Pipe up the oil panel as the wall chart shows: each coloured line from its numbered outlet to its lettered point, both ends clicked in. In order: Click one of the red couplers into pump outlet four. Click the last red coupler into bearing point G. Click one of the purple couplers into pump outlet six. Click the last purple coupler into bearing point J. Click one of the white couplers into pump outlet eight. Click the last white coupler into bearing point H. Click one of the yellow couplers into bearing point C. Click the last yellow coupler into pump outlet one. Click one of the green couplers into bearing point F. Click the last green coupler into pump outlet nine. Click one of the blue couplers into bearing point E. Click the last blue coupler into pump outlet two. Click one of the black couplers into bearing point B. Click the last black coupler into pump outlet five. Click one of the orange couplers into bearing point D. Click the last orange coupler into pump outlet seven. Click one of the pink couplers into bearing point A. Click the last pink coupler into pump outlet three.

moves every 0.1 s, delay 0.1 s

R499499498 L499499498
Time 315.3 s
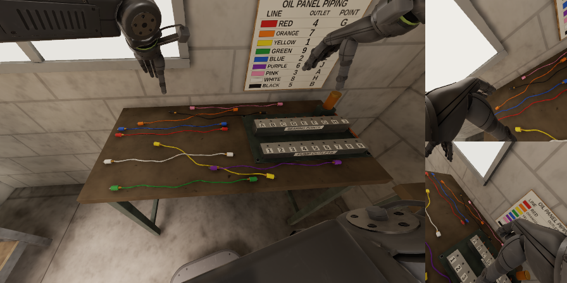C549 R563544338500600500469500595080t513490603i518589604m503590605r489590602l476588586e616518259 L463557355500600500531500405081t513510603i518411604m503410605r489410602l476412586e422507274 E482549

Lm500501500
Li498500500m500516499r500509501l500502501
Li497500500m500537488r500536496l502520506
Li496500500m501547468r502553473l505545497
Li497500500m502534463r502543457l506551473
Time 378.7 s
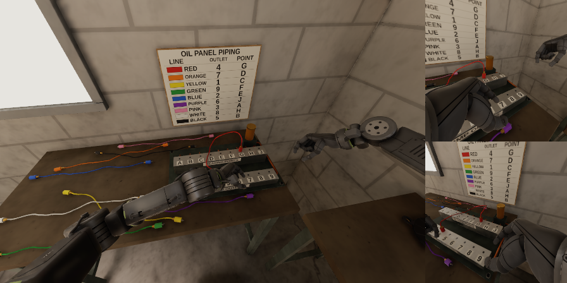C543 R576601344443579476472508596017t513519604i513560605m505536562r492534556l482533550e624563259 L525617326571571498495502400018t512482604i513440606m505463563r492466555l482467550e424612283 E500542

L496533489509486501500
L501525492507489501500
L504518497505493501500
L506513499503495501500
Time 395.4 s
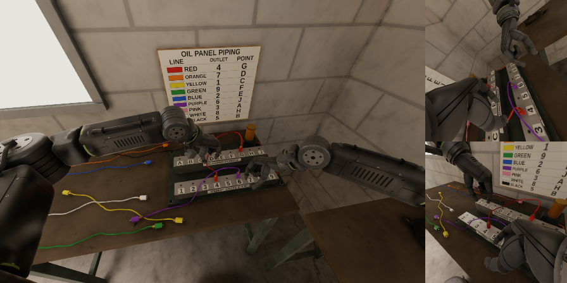C543 R524610319454579459458522588017t513519604i513560605m505536562r492534556l482533550e617568274 L491603341503600495416500446017t513481604i513440606m505463563r492467556l482467550e403562298 E500542

R424513474499499500500 L418500503485481489500
R423513477 L418499502487481489500
R423514480502503502500 L419497501488482490500
R422515484504505503500e440530539 L419496499489482491500
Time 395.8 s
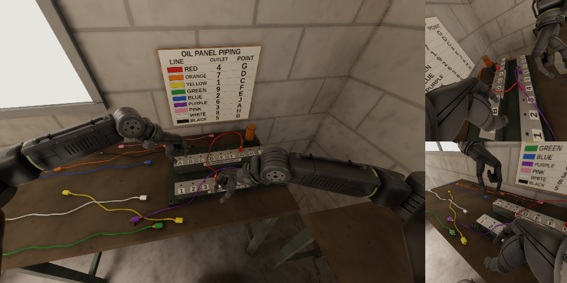C543 R499615311454578458458522588017t513519604i513560605m505536562r492534556l482533550e602576289 L465603342519596481430500429017t513481604i513440606m505463563r492467556l482467550e387564281 E500542

R422516488506507504500 L420494498490483491500
R422517492507509505500 L421492497491483492500
R423518494508511506500 L421491496492483492500e479491459
R423519496509512506500 L422490495493483493500
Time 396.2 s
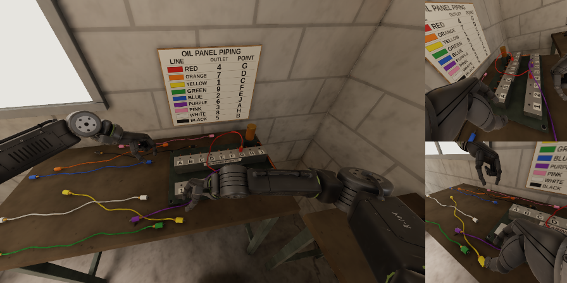C543 R472620309448579468464514592017t513519604i513560605m505536562r492534556l482533550e580588299 L439600341533591476445498416017t513481604i513440606m505463563r492467556l482467550e377562266 E500542

R428521497509511505500e427537499 L422490494493483493500
R436521497509510504500e434531494 L423490494494482493500
R449521497507508503500e447524491 L424492494494482492500
R462518497505507503500e460519490 L426497494494481491500
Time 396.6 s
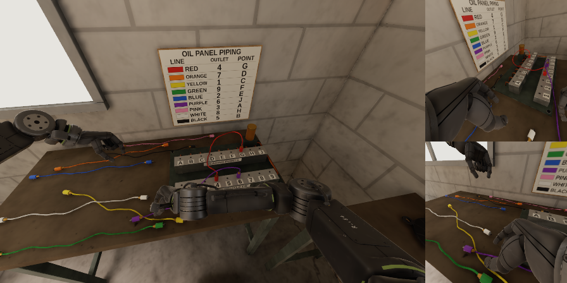C542 R450627308441578481474504597017t513519604i513560605m505536562r492534556l482533550e558599298 L413597340546586478463496407017t513481604i513440606m505463563r492467556l482467550e374559255 E500542

R475516498504505502500 L436504494495482491500
R484514498 L450512495496483491500
R491511498 L467514496497487494500
R496506499
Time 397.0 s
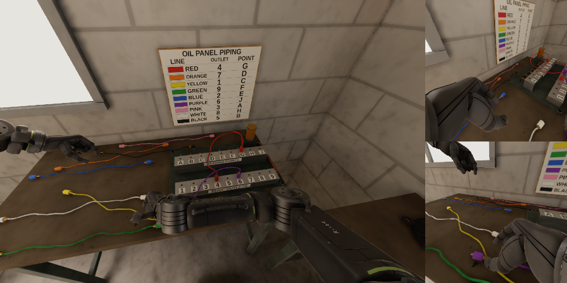C542 R442632308439578486478500598017t513519604i513560605m505536562r492534556l482533550e550603296 L395600339558579483481493402017t513481604i513440606m505463563r492467556l482467550e373559250 E500542

R499502499 L494504498
L500500499500499500500
hold
hold
hold
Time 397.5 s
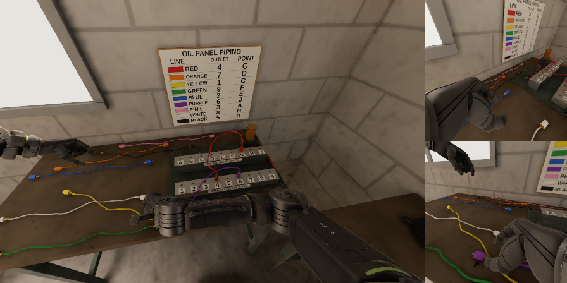C542 R441633308439578486478500598017t513519604i513560605m505536562r492534556l482533550e549603295 L393601339560579485484493402017t513481604i513440606m505463563r492467556l482467550e372559249 E500542

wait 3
R502500500 L503499499
R503500500 L504498499
hold
hold
L502499499
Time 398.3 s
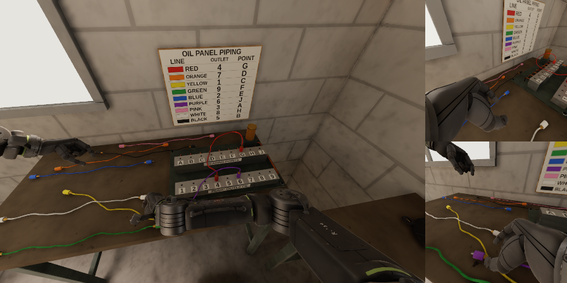C542 R442633308439578486478500598017t513519604i513560605m505536562r492534556l482533550e550603295 L393601339560579485484493402017t513481604i513440606m505463563r492467556l482467550e372559249 E500542

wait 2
R494505497500497500500t500504500i500496500
R488512495500494500500t500503500l501500499
R484516494500494500500t500501500i500498500l501500500
R485516495501496500500t500501500i500498500
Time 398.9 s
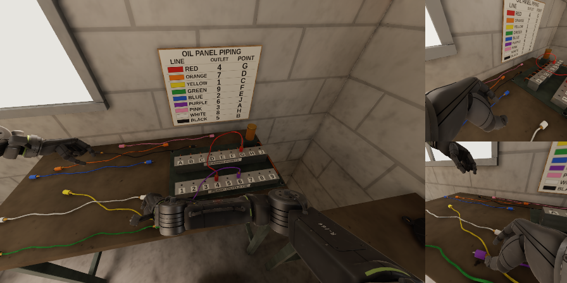C542 R439635307439578484475500597013t513521604i513557605m505536562r492534556l482533550e547604295 L393601339560579485484493402017t513481604i513440606m505463563r492467556l482467550e372559249 E500542

R489514496t500506499i500493498m500500499r500500499l500500499
R493512497t499500500i500498500m500501500r499500500l499500500
R497507496t500504499i500495499m500500499r500500499l500500499
R500504495t500498501i500503501m500500501r500500501l500500501
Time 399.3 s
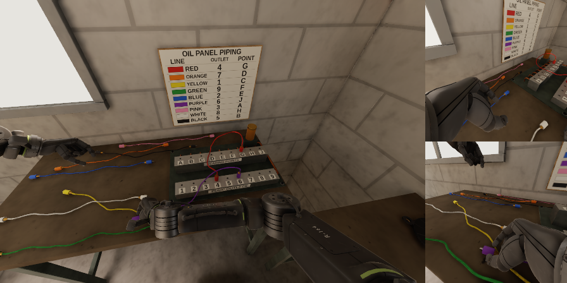C542 R435640306440578483472500596009t512524604i513554605m505536562r491534555l482533550e545606293 L394601339560579485484493402017t513481604i513440606m505463563r492467556l482467550e372559249 E500542

R502501495
R502502496
R502503497
R501505498e499499500
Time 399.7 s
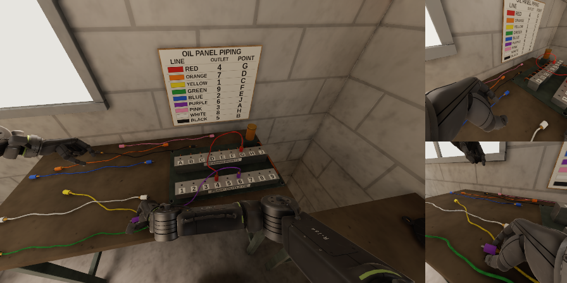C542 R436641305440578483472500596011t512522605i513556606m505536563r492534556l482533551e545607292 L394601339560579485484493402017t513481604i513440606m505463563r492467556l482467550e372559249 E500542

R501504498
R501504499
hold
R500504499500500500500
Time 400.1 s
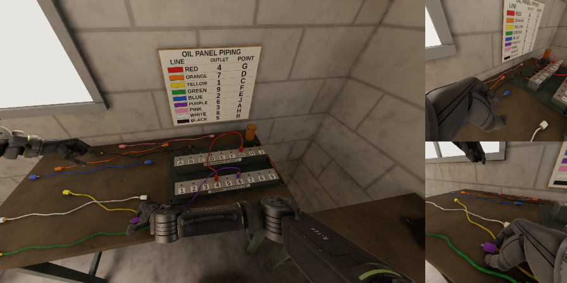C542 R435642305440578483472500596011t514523605i513556606m505536563r492534556l482533551e544606293 L393601339560579485484493402017t513481604i513440606m505463563r492467556l482467550e372559249 E500542

Rt498500500i499500500
R500503499
Rt497500500
hold
Rt498505500i499495500
Ri500495500
Rt499506500i500494500
Rt499506499i501492499
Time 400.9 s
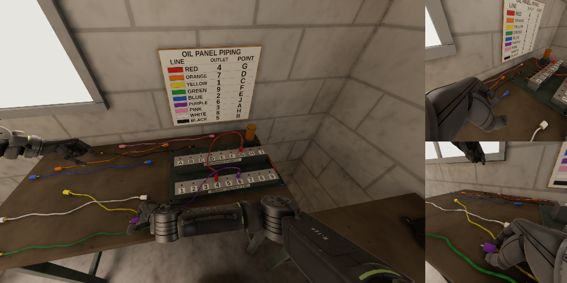C542 R435642305439578483472499596007t514526605i513555606m505536563r492534556l482533551e544606293 L393601339560579485484493402017t513481604i513440606m505463563r492467556l482467550e372559249 E500542

Rt499506499i501492499
Rt499502499i500495499
Rt499506498i500492497m500500499r500500499l500500499
Rt500510497i501487496m500500497r500500497l501500498
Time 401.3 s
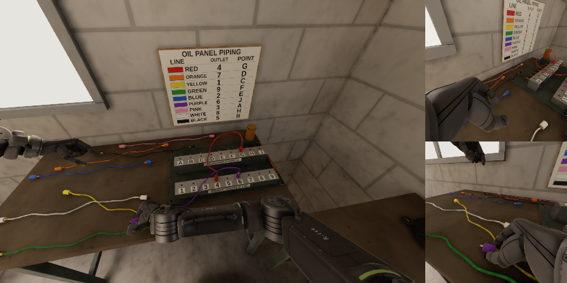C542 R435642305439578483472499596004t514528605i513553606m505536562r492534556l482533550e544607292 L393601339560579485484493402017t513481604i513440606m505463563r492467556l482467550e372559249 E500542

Rt500513496i502484495
Ri502485495m500500497r500500497l501500498
Rm500500497l501500498
Rr500500498
Rm500500497r500500498l500500498
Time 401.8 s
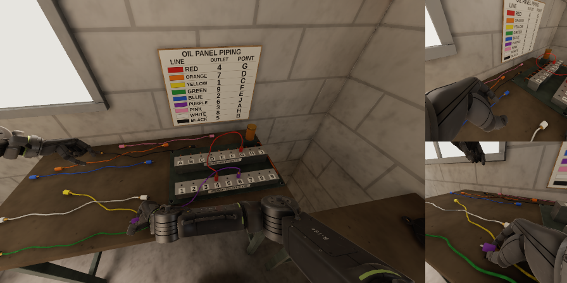C542 R435642305439578483472499596003t514529604i514552606m505537557r492533551l483533547e545607292 L393601339560579485484493402017t513481604i513440606m505463563r492467556l482467550e372559249 E500542

hold
Rm500500497r500500498l500500498
hold
R501501499500499499500t500511496m500500498r500501498l500501498
R503488501500497497500t500510497i501487496m500501498
R505471505501493494500
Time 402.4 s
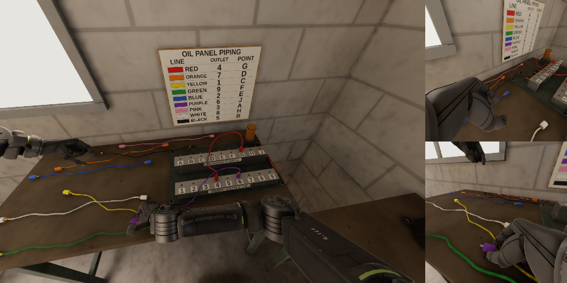C542 R436642305440578483471500596003t514529604i513552606m505537553r492534549l482534544e545606293 L393601339560579485484493402017t513481604i513440606m505463563r492467556l482467550e372559249 E500542

R509453512503489492500t500508498i501490497r500501499l500501499e504459530
R513443520504485491500t500505498i501493498m500500501e508446535 L504498499
R517442528504482492500t500507498m500500502l500501500e513440534 L516498501499501501500
R520444535504479492500t500508498i501492498r499501501l500500501 L531497503498502503500
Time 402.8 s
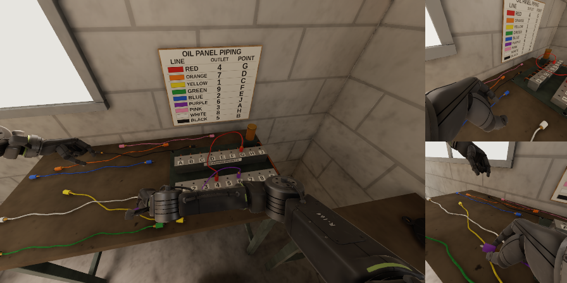C542 R440626311451584478458499591004t513527605i513552606m505537554r492535548l482535543e548591303 L395601339559579484484493402017t513481604i513440606m505463563r492467556l482467550e372559249 E500542

R523448541503478494500t501510497i502491497r499501500 L547496505498503505500
R525452545503477495500i502490497 L557494505498503507500
R527457547503477496500t501510497m500500499l500500499 L563493505498503507500
R531461547504477496500t501507498i501492498 L565493505498502505500
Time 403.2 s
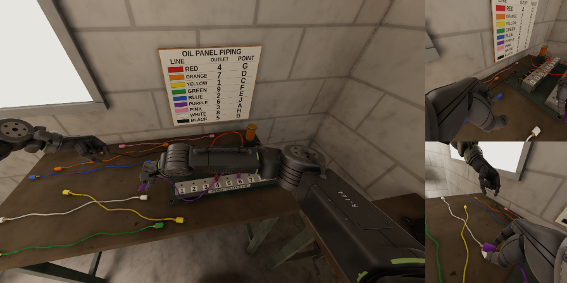C542 R448610325464588470436500577004t513528605i514552606m505538554r491536548l482535544e554572310 L411599341553582480481489402017t513481604i513440606m505463563r492467556l482467550e373560253 E500542

R537466544506477496500t500506498i500493498m500500501l501500500 L564492505498502503500
R543472541508478495500t500507498i500492498r500500501l501500501 L564492505499502500500
R550478536510479494500t500508498i501491497m500500501 L564490504500501497500e509500527
R556483531512480493500t501509497i502490497 L564490503500501494500
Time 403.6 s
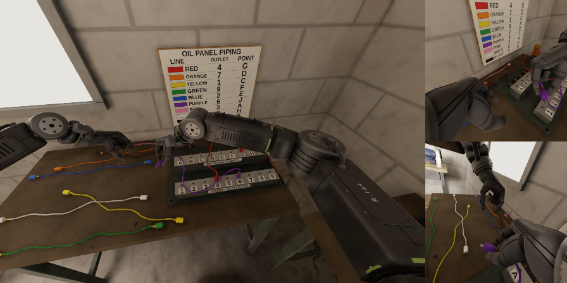C543 R461600340477593470419499558004t513528605i513552606m505537555r491536549l482535544e560566310 L432597342552583478479487403017t513481604i513440606m505463563r492467556l482467550e375561260 E500542

R560488526514482492500t501508498i502491498m500500499r500500499 L563493502500500492500
R563492522515484492500i501493498 L560499502500500491500
R564496519516486492500i501492497e538493492 L548509501500500492500
R566499516517488492500t501509497i501490497e542495489 L534517500
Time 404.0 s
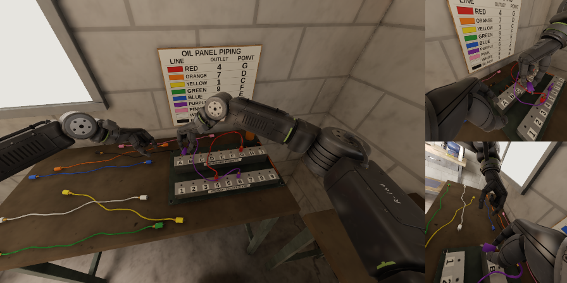C543 R482597349490598483409498541004t513528605i513552606m505537554r491536548l482535544e571564309 L452596344559578477478488403017t513481604i513440606m505463563r492467556l482467550e379562268 E500542

R566501513518489493500t501510497i501490497l500500499e545495486 L518515499500501497500
R567503510518490493500m500500499
R568504509519490494500r500501499 L503502499
R568505509519491494500
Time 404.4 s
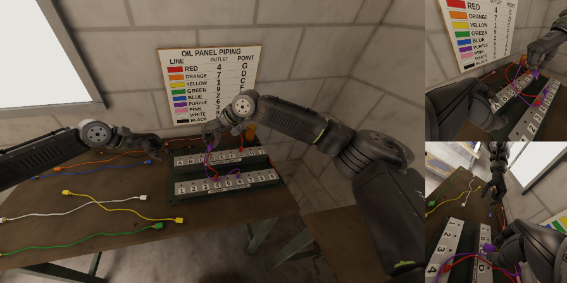C543 R504598354499600503404498529004t514528604i513552606m505537553r491536548l482535543e587563303 L456600344561576477477489403017t513481604i513440606m505463563r492467556l482467550e380564270 E500542

R568506511520491495500
R567507512520492495500
R566507514521492495500t501508498i502491498e539505469
R565508515522493496500i501492498r500499500e535505469
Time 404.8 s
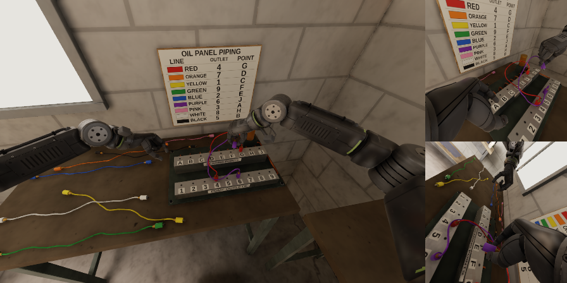C543 R526600359503596527402497519004t514528604i513552606m505537553r491536547l482535543e601565293 L456600344561576477477489403017t513481604i513440606m505463563r492467556l482467550e380564270 E500542

R562508518523494496500t501505498i501494498m500500502r500499501l500500501e530505471
R557509521523495496500m500500503r500499502l501500502
R547510526524497496500r500499502l501499502
R537513530524499497500m500500502
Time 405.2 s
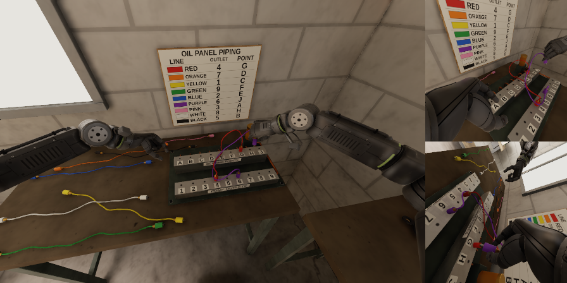C542 R544603366504588548401497513004t514527604i513552606m505537555r492535549l482534545e609566285 L456600344561576477477489403017t513481604i513440606m505463563r492467556l482467550e379564271 E500542

R528521529524498498500 L500500499
R521528525522497498500t501507499r500500501
R514531516519496498500i501493498
R509530509514496499500t501508498i501492498m500500499r500501500
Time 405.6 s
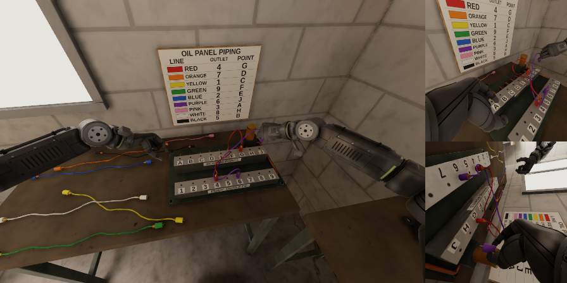C543 R553611377503570571400497508004t513528605i513552606m505537557r492535550l482534545e611574281 L456600344561576477477489403017t513481604i513440606m505463563r492467556l482467550e380564271 E500542

R505525504510497499500i500493498
R502518501507498500500t501506499i500494499
R501511499m500500501
Rr500499500
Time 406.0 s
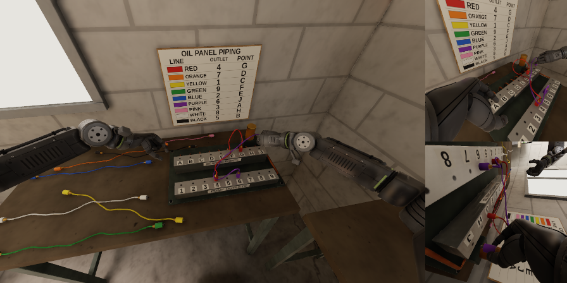C543 R555618378502563578400497505004t513528605i513552606m505537556r492535550l482534545e611578279 L456600344561576477477489403017t513481604i513440606m505463563r492467556l482467550e380564271 E500542

hold
hold
hold
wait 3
R499499499
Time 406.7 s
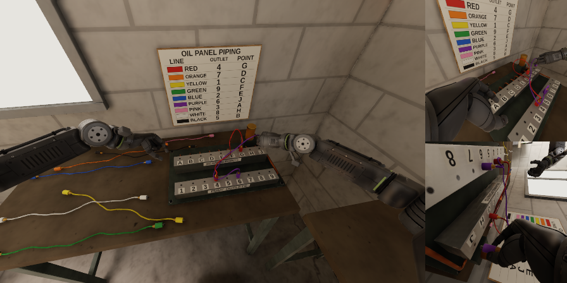C543 R555618378501563578400496505004t513528605i513552606m505537557r492535550l482534545e611579279 L456600344561576477477489403017t513481604i513440606m505463563r492467556l482467550e380564271 E500542

R498499499500499500500 L499499499
hold
L499500499
hold
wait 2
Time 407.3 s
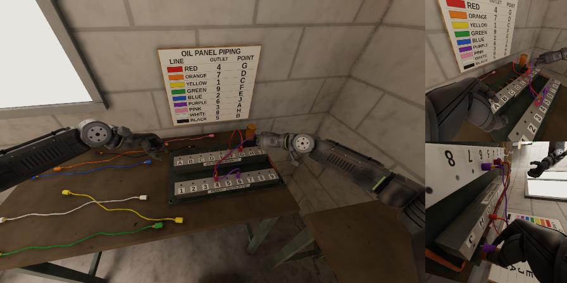C543 R554618378501563578400497504004t513528605i513552606m505537557r492535550l482534545e611579279 L456600344561576477477489403017t513481604i513440606m505463563r492467556l482467550e379564270 E500542

R500504500499500500500
R500508501497500500500t502506498i501493498 L500499499
R500509501
R500508501
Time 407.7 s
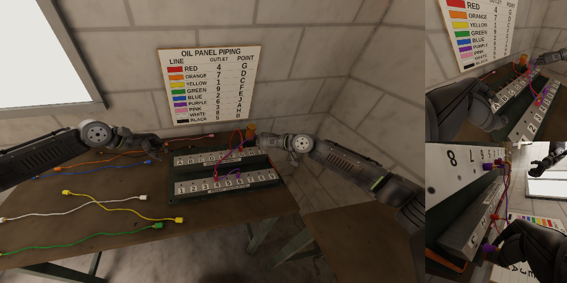C543 R554620379501565576400497504004t514528605i513552606m505537557r492535550l482534545e610580280 L456600344561576477477489403017t513481604i513440606m505463563r492467556l482467550e379564270 E500542

R501506500t501507498
R501504499499500500500
R500501499494500500500
R500500500487500500500e492492513
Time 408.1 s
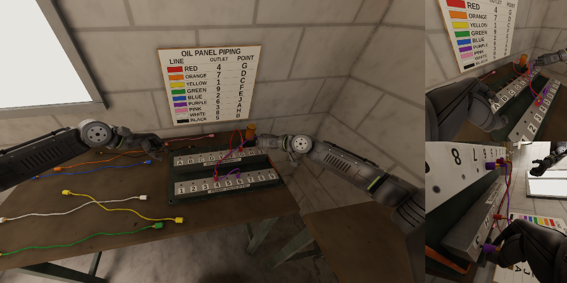C542 R554622379501565576400497504004t513528605i513552606m505537557r492535550l482534545e609581280 L456600344561576477477489403017t513481604i513440606m505463563r492467556l482467550e379564271 E500542

R500499501482500500500
R500499502480500501500
R500499502480499501500
R500498501480499501500t503507498i501492498m500500499
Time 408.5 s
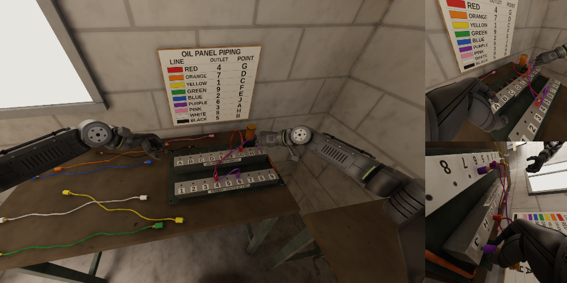C542 R554622379500581559400497504004t513528605i513552606m505537557r492535550l482534545e605578286 L456601344561576477477489403017t513481604i513440606m505463563r492467556l482467550e380564271 E500542

R500498501480499501500t501508498i502490497r500501499
R501498501480500501500t501510497i502489496m500500498l500501499
R501498502480500501500t501511497i502487496m500500498r500501498
R501498501481500500500t502509497i502489496l500501499
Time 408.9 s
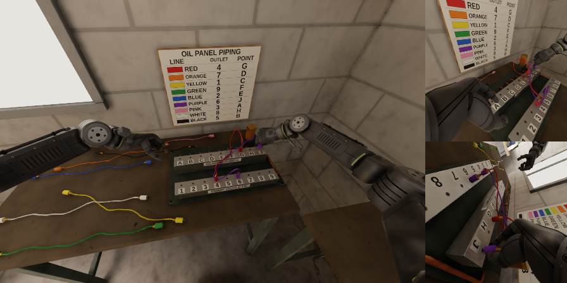C543 R554622379498592539400496504003t511528604i513552606m505537555r492536549l482534545e599575293 L456601344561576477477489403017t513481604i513440606m505463563r492467556l482467550e380564270 E500542

R500498500486500500500t502506499i501492498
Rm500500501r500500501
Rl500499501
Rt502507498
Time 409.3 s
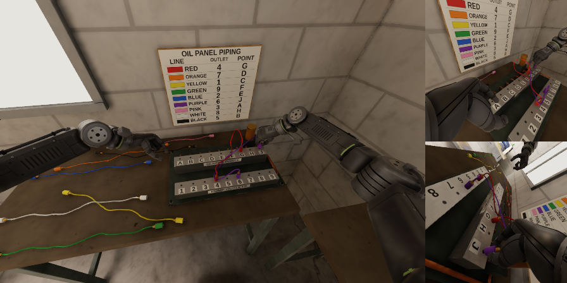C543 R554622379498596527400497504004t511528605i513552606m505537555r492536549l482534544e594574296 L456601344561576477477489403017t513481604i513440606m505463563r492467556l482467550e380564270 E500542

hold
hold
hold
R501500498500500501500t502511497i502487496
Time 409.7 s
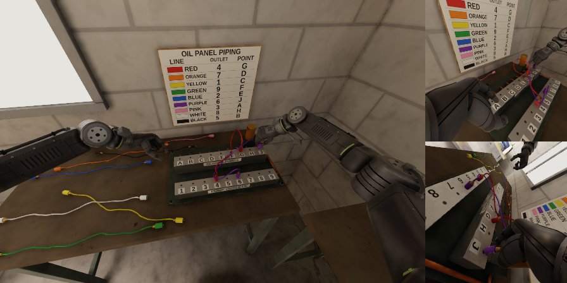C543 R554622379498596528400497504004t511528605i513552606m506537555r492536549l482534545e594574296 L456601344561576477477489403017t513481604i513440606m505463563r492467556l482467550e380564270 E500542

R502500497t503514496i503485495m500500499r500500499l500501499
R502501497r500500498
R501503498t503516494i503482493m500500498l500501498
R501505498t504519493i503480492
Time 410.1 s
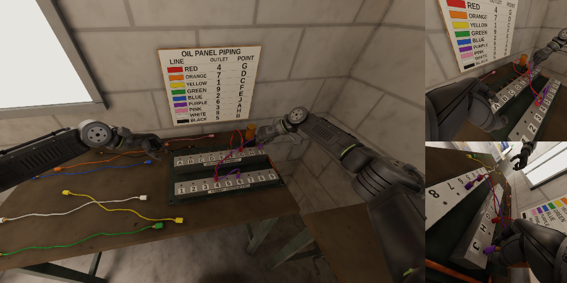C543 R555622379497596528400496504003t511529604i514551606m506537554r492536548l481535544e594574296 L456601344561576477477489403017t513481604i513440606m505463563r492467556l482467550e380564270 E500542

R502507498t504521492i503477491
R503508498t505523490i502475488
R503508499t507525489i499476487r500501499
R503508500t508526488i502474486
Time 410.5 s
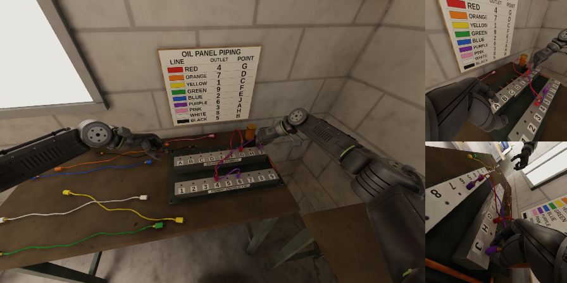C542 R555624379497596528400496504001t507529604i515549605m506537553r492536547l481535543e594575297 L456600344561576477477489403017t513481604i513440606m505463563r492467556l482467550e380564271 E500542

R503507501500500500500
Ri504475487
hold
R502506501500500500500
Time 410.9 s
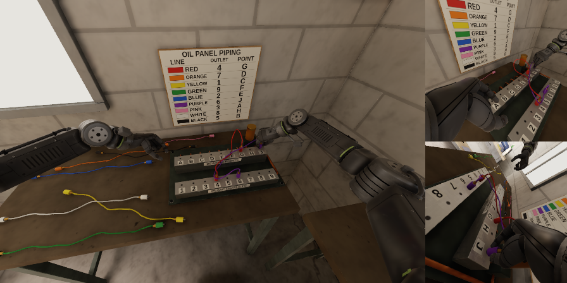C542 R555624379497596528400495504001t506529604i514548605m506537553r492537547l481535543e594576297 L456601344561576477477489403017t513481604i513440606m505463563r492467556l482467550e380564272 E500542

hold
R501503501t509525490i504478489r500499500
R500500500t507513496i501490496m500499502r500498502l501498502
R499498499t506499500i499504500m500499506r500498506l501498504
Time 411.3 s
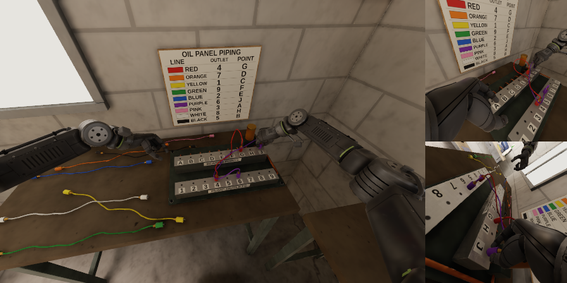C542 R555624379497596528400495504002t506528604i514548605m506537553r492536548l482534543e594575297 L456601344561576477477489403017t513481604i513440606m505463563r492467556l482467550e380564271 E500542

Rt506494500i499509500m500500508r500498507l501498506
Rt506493500i499509500r500499506
Ri499507500m500500504r500499504l500500502
Rt501498500i500502500r499500503l500500501
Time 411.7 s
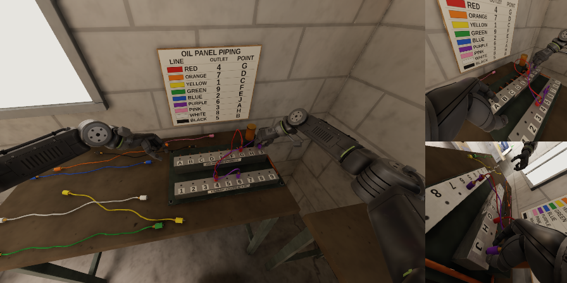C543 R554624378497596528400495504013t513521604i513558605m506537561r492533555l482532549e594575296 L456601344561576477477489403017t513481604i513440606m505463563r492467556l482467550e379564270 E500542

Rt499500500
Ri500499500l500500501
Ri500499500
hold
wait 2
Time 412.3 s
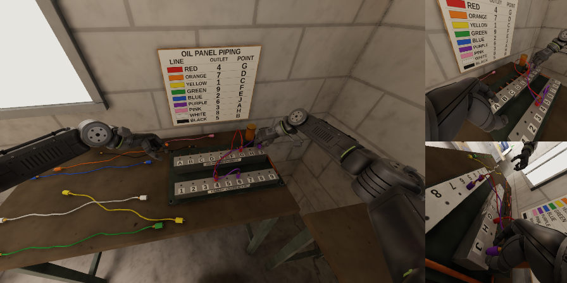C543 R554623378497596528400495504013t513521604i513557605m506536562r491534557l482532550e595575296 L456601344561576477477489403017t513481604i513440606m505463563r492467556l482467550e379564270 E500542

Rr500501500
R500498499
R499494500500500499500r501501499
R498490502500500497500e496491505
R497487502500500496500e496488506
R498487502500500496500r500499500
